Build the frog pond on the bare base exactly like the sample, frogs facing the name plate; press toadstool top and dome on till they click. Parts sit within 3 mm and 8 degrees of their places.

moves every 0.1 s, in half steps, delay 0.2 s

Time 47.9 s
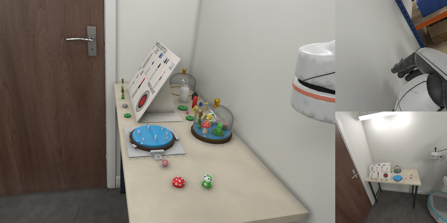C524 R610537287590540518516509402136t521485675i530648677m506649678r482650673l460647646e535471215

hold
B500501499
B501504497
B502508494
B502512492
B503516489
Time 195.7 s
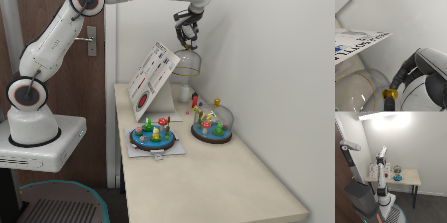C524 R532548538531592523455493589005t525547654i525584656m509564589r486560580l469560572e436502459

R524486393498512501500
R524488390497512503500
R523488391498512501500
R521488392497514500500
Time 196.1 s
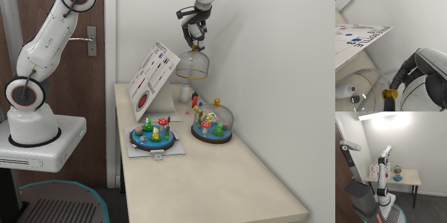C524 R537545515532592520463492593005t525547654i525584656m509564589r486560580l469560572e433499451

R518490392497514500500
R517490391498514501500
R510492389498514501500
R503492390497514500500
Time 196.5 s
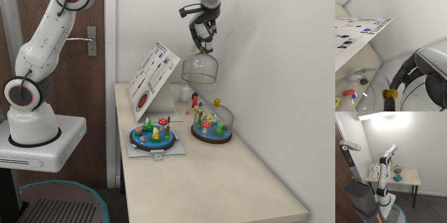C524 R543543492534592517472493596005t525547654i525584656m509564589r486560580l469560572e432498444

R489492391497516500500
R476496395498518501500
R455498404498518501500
R435500411497518503500
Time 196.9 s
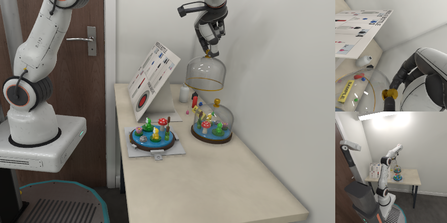C524 R544541468536592513483492598005t525547654i525584656m509564589r486560580l469560572e429497437

R419502427497518503500
R410508438498518501500
R406514449498516501500
R403520451497514503500
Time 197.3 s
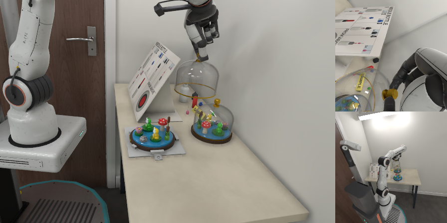C524 R531542449537593508496492600005t525547654i525584656m509564589r486560580l469560572e413491436

R407530459497514503500
R415544462498512504500
R433568471498508504500
R452588478498506504500
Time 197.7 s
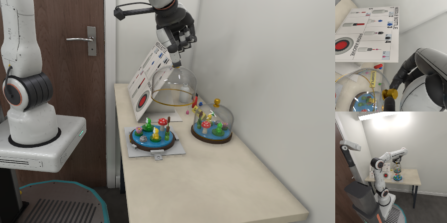C524 R511546438539592504508493599005t525547654i525584656m509564589r486560580l469560572e392488440

R471596488
R484592493
R492572497
R497546500
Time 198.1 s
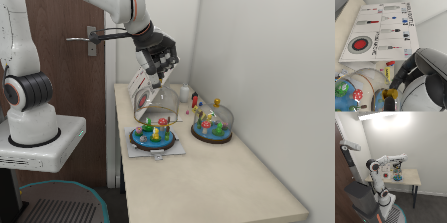C524 R500564433538592502513493599005t525547654i525584656m509564589r486560580l469560572e385488444

R497522500
hold
R499498498
hold
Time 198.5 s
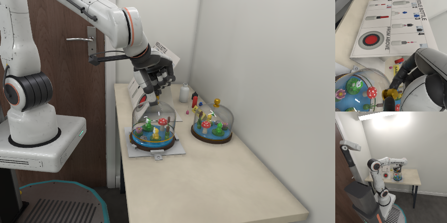C524 R499576433537593502513493599005t525547654i525584656m509564589r486560580l469560572e387488443

hold
hold
R498498501
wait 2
R500498500
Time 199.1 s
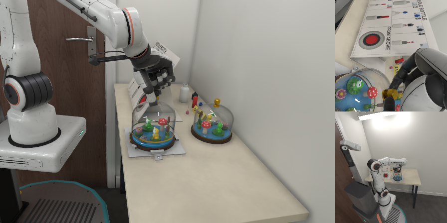C524 R499576433537593501513493599005t525547654i525584656m509564589r486560580l469560572e387488443

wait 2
R498500501
R498506501
R501508502
R500508500
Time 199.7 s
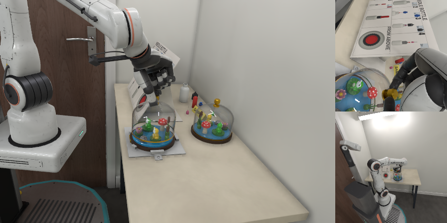C524 R499576433537593501513493599005t525547654i525584656m509564589r486560580l469560572e387488443

R498508501
R497510500
R499510498
R500508500
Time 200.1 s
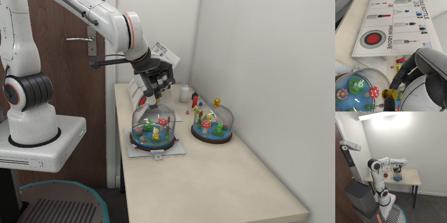C524 R499579433537593501513493599005t525547654i525584656m509564589r486560580l469560572e388488443

R500508500
R500508500
R499508498
R497510500
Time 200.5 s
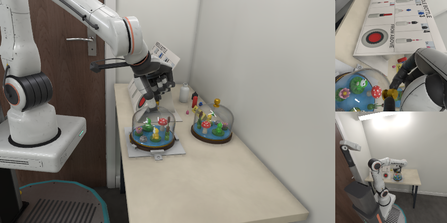C524 R499581433537593501513493599005t525547654i525584656m509564589r486560580l469560572e389488442

R498514501
R500518500
R500520500
R500524500
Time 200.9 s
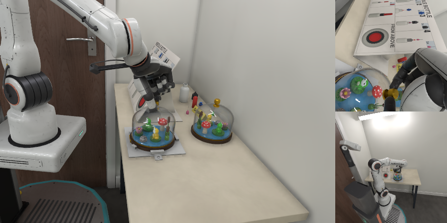C524 R499581433538593502513493599005t524547653i526584656m509564589r486560580l469560572e389488442

R498526501
hold
hold
R500500500500500500500
hold
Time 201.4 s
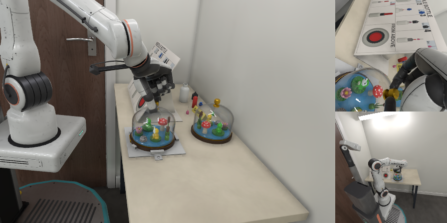C524 R499582433537593502513493599005t524547652i526583655m509564589r486560580l469560572e389488442

hold
hold
hold
hold
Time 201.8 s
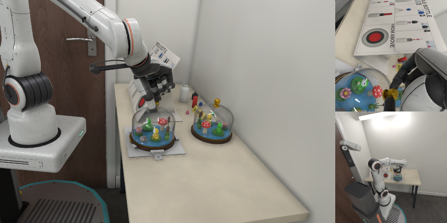C524 R499581433537593502513493599005t525547653i526583655m509564589r486560580l469560572e389488442

R498502501t501509497i502491496
Rt500501500i500499500
Rt500499500i500501500
Rt500499500i500501500
R500502500t500498500i500502500
Rt500498500i499502500
Rt500495501i499507500m500499505r500498503l500499502
Rt500495501m500498510r500497509l501497507
Rt500497501m500498512r500498508l500498505
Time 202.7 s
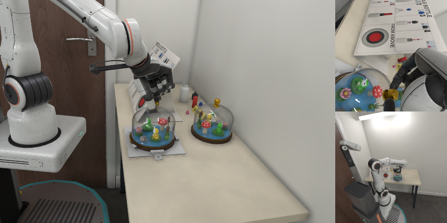C524 R499582433537593502513493599010t524544653i525586656m509564589r486560580l469560572e389488442

R500494500t500500501i500501501m499499510l501498507
R499478498m499500506r500500503l500500504
R499456498t500498500i500503500m500500504r500500503l500500502
R499428498t499492500i499508500r500500503l500500502
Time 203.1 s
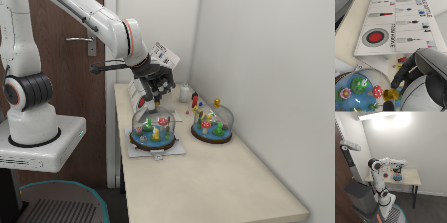C524 R499581433537593502513493599016t524539655i525592656m509561601r486558588l469557579e389488442

R497410500r500500503
R499404498r500500503
R498412494l501499501
R492432488l501499501
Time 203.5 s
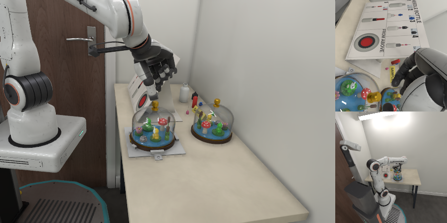C524 R499570433538593502513493599022t524535655i524597656m509561605r486557591l469557582e385488444

R486458480l501499501
R481484474l501499501
R482496473
R489500483
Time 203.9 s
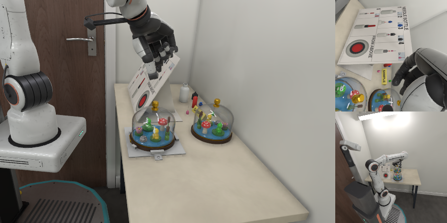C524 R498552431538593502513493599028t523532655i524600657m509561605r486557593l469556584e383488445

hold
R500502500
R500500500498500501500
R500500500
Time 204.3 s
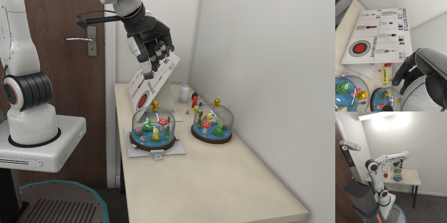C524 R495552427538593502513493599028t523532655i524600657m509561605r486557594l470555584e383488446

hold
hold
hold
hold
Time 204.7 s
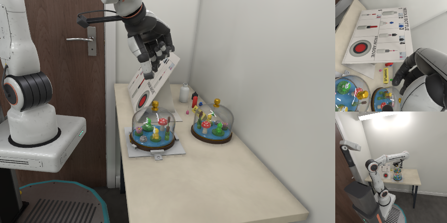C524 R495552427537593501513493599028t523532655i524600657m509561605r486557594l470555584e383488446

hold
hold
hold
hold
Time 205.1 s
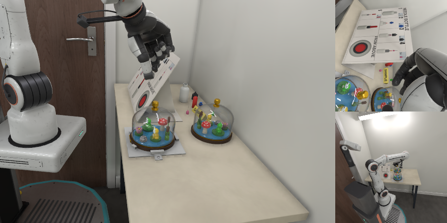C524 R495552427537593501513493599028t523532655i524600657m509561605r486557594l470555584e383488446

hold
hold
hold
hold
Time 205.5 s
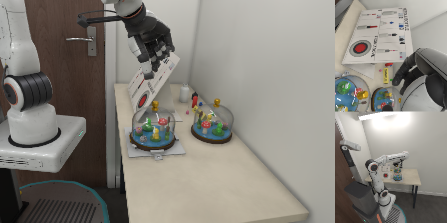C524 R495552427537593501513493599028t523532655i524600657m509561605r486557594l470555584e383488446

done
